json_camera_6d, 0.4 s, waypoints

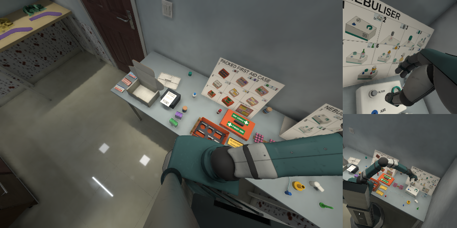R 825 161 584, -4 41 91, 99 -8 8, 48, tips 15 15 125, 24 78 125, 6 78 125. Base. Camera 822, 0 -40 -92
{"arm": {"position": [0.825, 0.161, 0.584], "rotation": [-0.108, -0.910, 0.401, 0.994, -0.084, 0.077], "gripper": 0.048, "thumb": [0.015, 0.015, 0.125], "index": [0.024, 0.078, 0.125], "middle": [0.006, 0.078, 0.125]}, "base": [0.000, 0.000, 0.000]}

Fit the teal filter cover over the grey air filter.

{"arm": {"position": [0.813, 0.111, 0.502], "rotation": [-0.132, -0.907, 0.400, 0.991, -0.106, 0.086], "gripper": 0.048, "thumb": [0.015, 0.015, 0.125], "index": [0.024, 0.078, 0.125], "middle": [0.006, 0.078, 0.125]}, "base": [0.000, 0.000, 0.000]}
